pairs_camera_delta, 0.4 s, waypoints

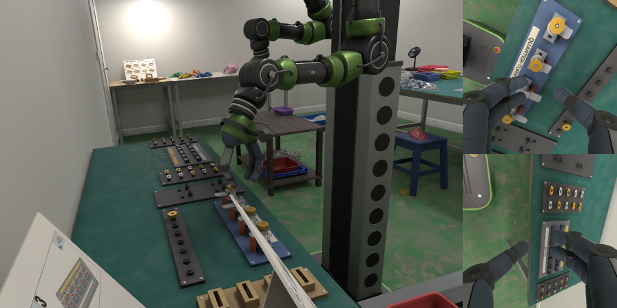R 64 -221 1293, -37 93 8, -81 -28 -52, 26, tips 0 -22 145, 12 21 147, -12 21 147. L 26 55 804, 7 94 32, -76 26 -59, 33, tips 0 26 146, 12 -24 146, -12 -24 146. Base. Camera 450, -6 -95 -31

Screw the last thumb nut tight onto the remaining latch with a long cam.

R: position x=+0 y=+0 z=+0 grip=-1 index index_x=+0 index_y=+0 index_z=+0 middle middle_x=+0 middle_y=+0 middle_z=+0 | L: position x=-86 y=-69 z=+11 rotation rx=-0.2 ry=-1.5 rz=-0.5 grip=-1 index index_x=+0 index_y=+0 index_z=+0 middle middle_x=+0 middle_y=+0 middle_z=+0 | base forward=+0 left=+0 turn_left=+0.0
